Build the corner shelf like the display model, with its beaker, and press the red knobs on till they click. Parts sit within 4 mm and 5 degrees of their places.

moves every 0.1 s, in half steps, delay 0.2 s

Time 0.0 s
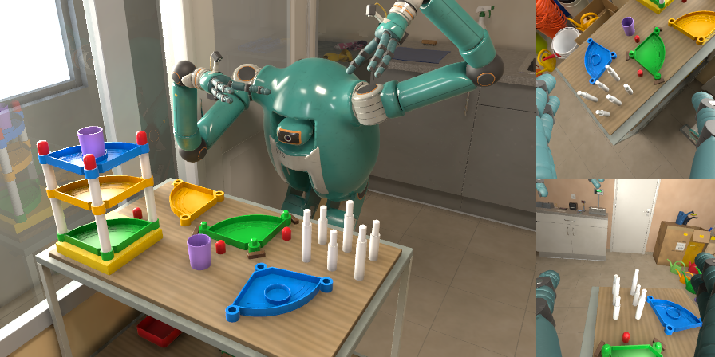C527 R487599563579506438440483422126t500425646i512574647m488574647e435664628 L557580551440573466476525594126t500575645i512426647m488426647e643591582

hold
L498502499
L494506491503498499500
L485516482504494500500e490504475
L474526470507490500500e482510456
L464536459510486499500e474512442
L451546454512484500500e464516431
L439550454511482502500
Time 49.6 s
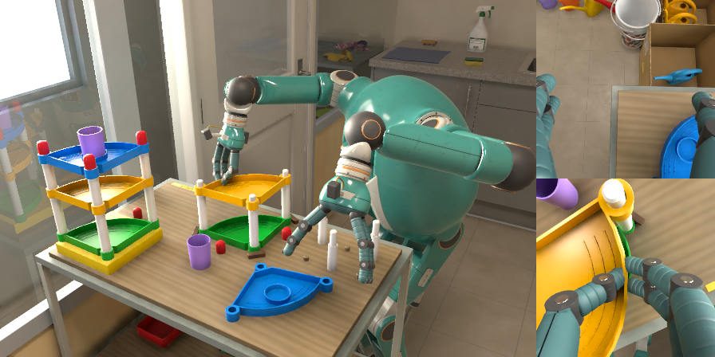C527 R469653545478595480447506585000t500493644i512505646m488506646e481617629 L524631427469582452416500554126t500575645i512426647m488426647e613606463

Rt500499500i500501500m500501500
R498500499t500498500i500502500m500502500
Rt500497499i500503500m500503500
R500500500t500492500i500509500m500508500
Rt500488500i500511500m500510500
Rt500492500
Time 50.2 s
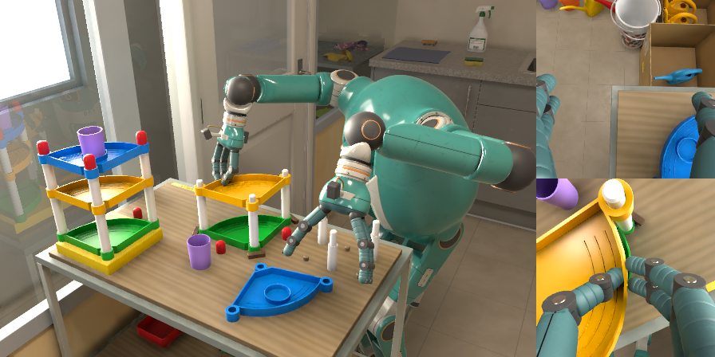C527 R469653545478596480447506585003t500489645i512509646m488510646e481616629 L524631427469582452416500554126t500575645i512426647m488426647e613606463

Rt500496500
R500496500t500497500i500505500m500505500
R500484500t500489500i500512500m500512500
R503468499499498502500t500487500i500513500m500513500
R520454494498490503500
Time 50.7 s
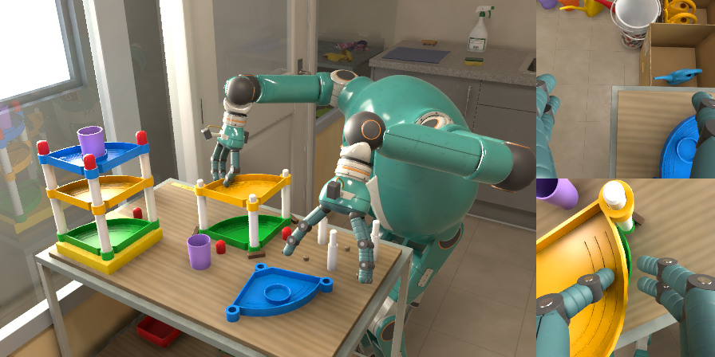C527 R469652545478596480447506585025t500479645i512520646m488520646e481615629 L524631427469582452416500554126t500575645i512426647m488426647e613606463

R542446488497482505500
R569458479495474509500
R593476470493470512500
R602490466493468512500
R604496468492466509500e509494473
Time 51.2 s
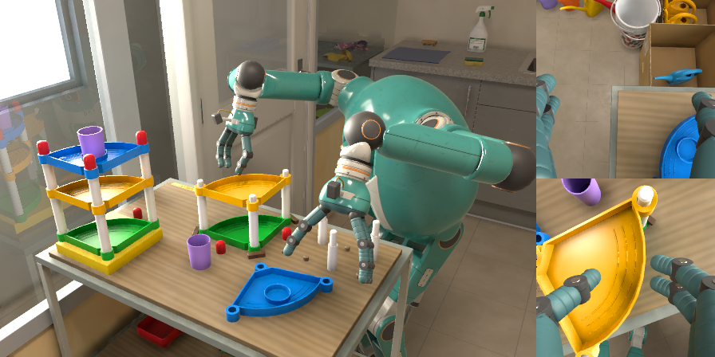C527 R481641541476593473435505576048t500467645i512532647m488532646e482610626 L524631427469582452416500554126t500575645i512426647m488426647e613606463

R603500469490466508500
R603502469490468508500
R602502466490468508500
R602508466489466507500
R601514468489466507500
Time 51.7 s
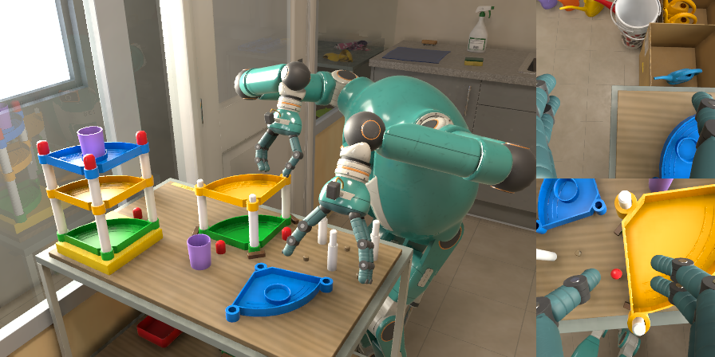C527 R509640532478588459414503551048t500467645i512532646m488532646e486610617 L524631427469582452416500554126t500575645i512426647m488426647e613606463

R601520468490468505500
R600526467488468504500e523512458
R597532468486466503500
R593540470486466503500
R590548471487468502500
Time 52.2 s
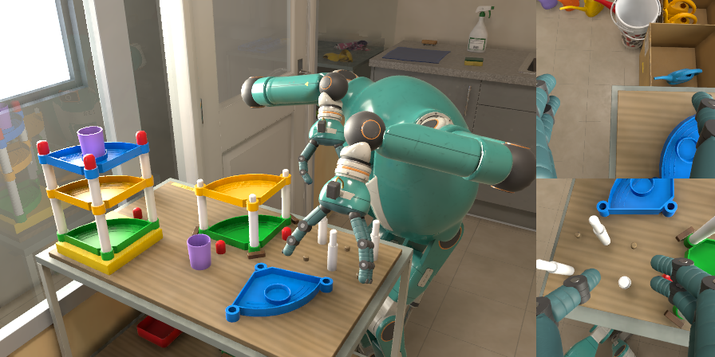C527 R538645523489582444402501522048t500467645i512532646m488532646e492614605 L524631427469582452416500554126t500575645i512426647m488426647e613606463

R583548471489470503500
R573542477490474501500
R554530484491480499500
R534520490493486500500
R516510493
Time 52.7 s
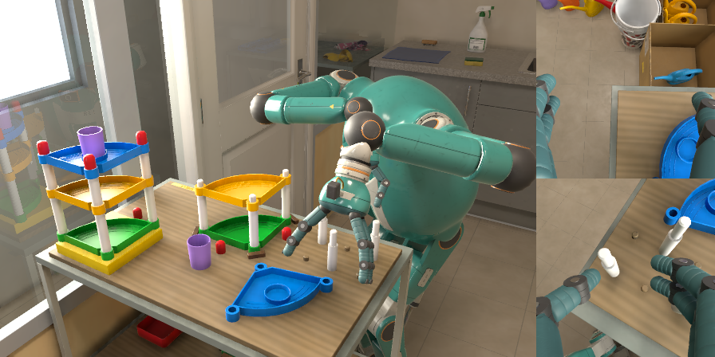C527 R561656515504576435400500494048t500467645i512532646m488532646e498623596 L524631427469582452416500554126t500575645i512426647m488426647e613606463

Re501496498
R500500500
hold
hold
hold
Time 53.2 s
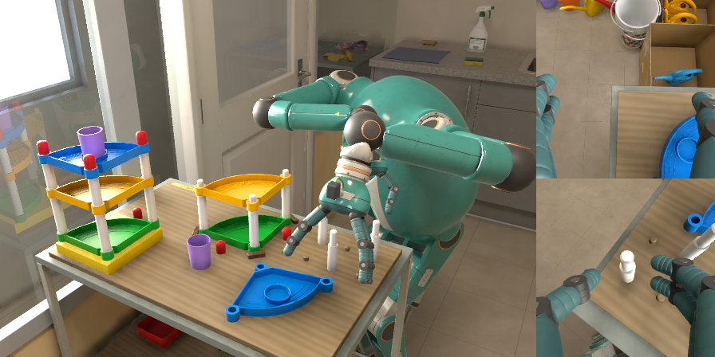C527 R564658514507574433401500490048t500467645i512532646m488532646e498624596 L524631427469582452416500554126t500575645i512426647m488426647e613606463

R502526489t500508500i500495500m500495500
R501554479t500510500
R502564478t500504500i500495500
R501558479t500504500i500495500m500496500e510530495
R500544484i500495500m500496500
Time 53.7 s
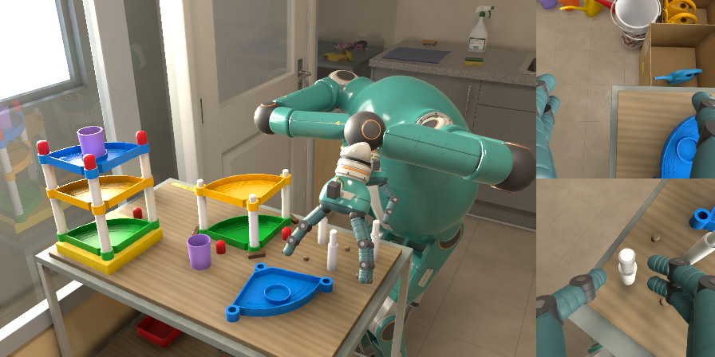C527 R564667511507574433401500490037t500474645i512528646m488528646e500630595 L524631427469582452416500554126t500575645i512426647m488426647e613606463

R502530489m500496500
R501520494t500507498i500495499m500495499
R500512496t500500501i500499500m500498500
Rt500505499i500495499m500496499
Rt500497501i500501501m500500501
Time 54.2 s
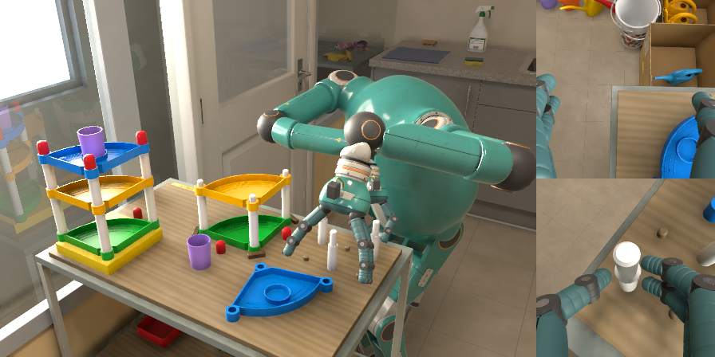C527 R565675508507574433401500490026t500479644i512522646m488522646e502634594 L524631427469582452416500554126t500575645i512426647m488426647e613606463

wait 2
Rt500504500i500495500m500495500
hold
Ri500494500m500495500
Rt500504500i500495500m500495500
Rt500499500i500494500m500495500
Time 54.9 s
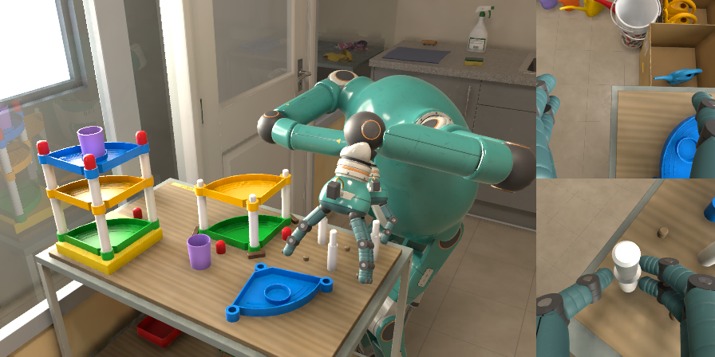C527 R564676508507574433401500490020t500481645i512518647m488518647e502634594 L524631427469582452416500554126t500575645i512426647m488426647e613606463

Rt500501500i500498499m500499499
Rt500514495i500489496m500490496
Rt500528486i500481491m500481491
Rt500536479i500473486m500473487
Rt500533480
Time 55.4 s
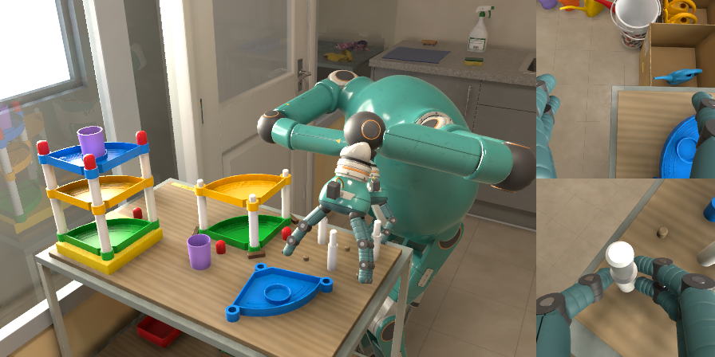C527 R564676508507574433401500490015t500483645i512514647m488515646e502634594 L524631427469582452416500554126t500575645i512426647m488426647e613606463

R500500500i500472485m500472486
hold
hold
hold
R500486500
R498468499
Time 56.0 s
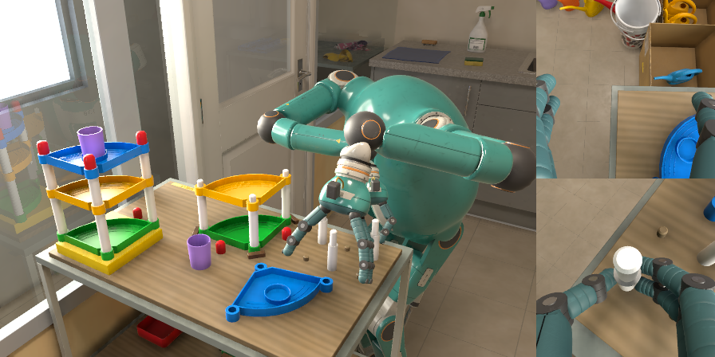C527 R564676508507574433401500490013t500485644i512514646m488515646e502634594 L524631427469582452416500554126t500575645i512426647m488426647e613606463

R490446501501504498500e497462498
R477432500503510499500
R451430500502514501500
R427434500502516501500
R413442501502518501500
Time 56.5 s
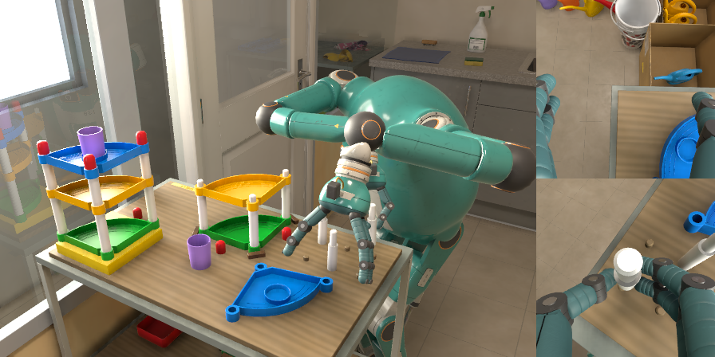C527 R558661508502575434400500496013t500485644i512514646m488515646e500625595 L524631427469582452416500554126t500575645i512426647m488426647e613606463

R409448499502518501500e474464531
R407452499502518501500e476464532
R405454498502518501500
R407454499503518502500
R407456499503518502500
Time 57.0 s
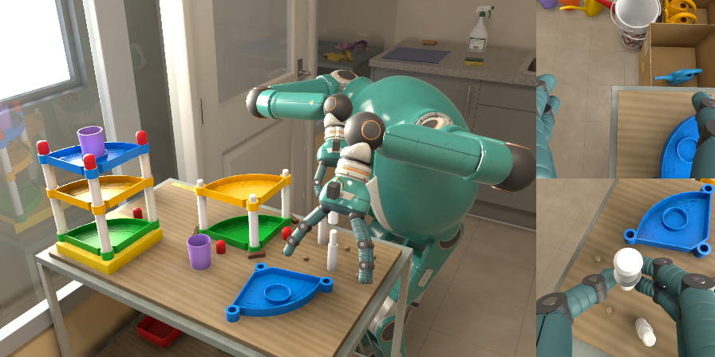C527 R533647508490576436401499513013t500485644i512514646m488515646e493617603 L524631427469582452416500554126t500575645i512426647m488426647e613606463

R405456498502518501500
R405454498502518501500e492472521
R407456499502518501500e496470514
R407458499502518501500e498474511
R412464498502518501500e500478507
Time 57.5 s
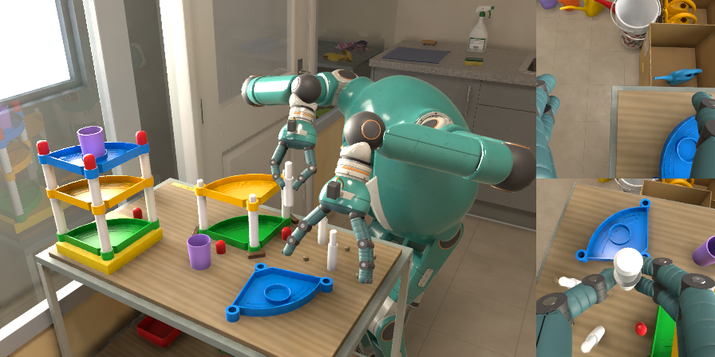C527 R506634507479577440405497530013t500485644i512514646m488515646e490610609 L524631427469582452416500554126t500575645i512426647m488426647e613606463

R424468498502514501500
R449490499502510501500
R475506499500506500500
R491510499
hold
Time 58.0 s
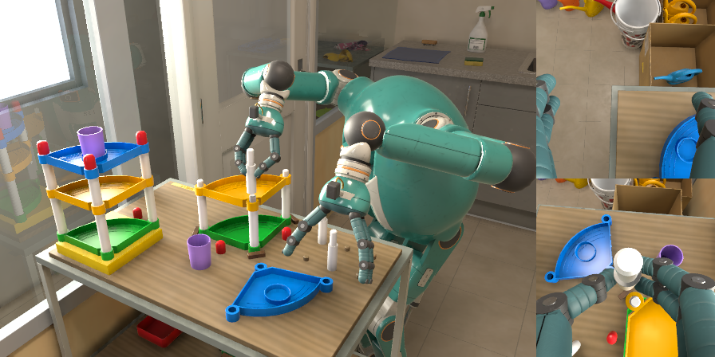C527 R489629507472578444409497541013t500485644i512514646m488515646e490607610 L524631427469582452416500554126t500575645i512426647m488426647e613606463

R500500500
hold
R501502503
R502506515
R503510525
R504510528501500498500
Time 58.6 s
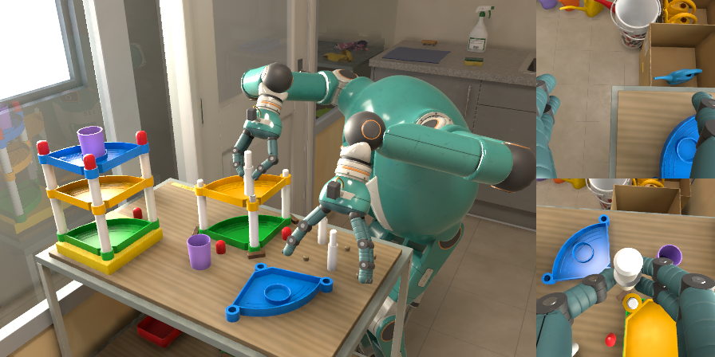C527 R489630508472578444409497541013t500485644i512514646m488515646e489607611 L524631427469582452416500554126t500575645i512426647m488426647e613606463

R503508525
R503506518
R503506511
R501508505
R499512502
